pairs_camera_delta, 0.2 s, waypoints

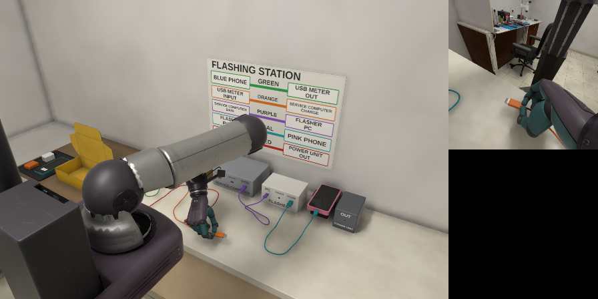R -32 281 1092, 46 84 28, -34 46 -82, 0, tips 18 39 106, 19 55 108, 6 45 64, -10 42 57, -22 42 52. Base. Camera 1723, -2 -88 -47

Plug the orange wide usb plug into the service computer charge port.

position x=-38 y=-8 z=+10 rotation rx=-1.2 ry=-8.9 rz=-6.2 grip=+1 thumb thumb_x=+0 thumb_y=+4 thumb_z=-2 index index_x=+1 index_y=-4 index_z=-2 middle middle_x=+0 middle_y=+0 middle_z=+1 ring ring_x=+0 ring_y=+0 ring_z=+0 little little_x=+1 little_y=-1 little_z=+1
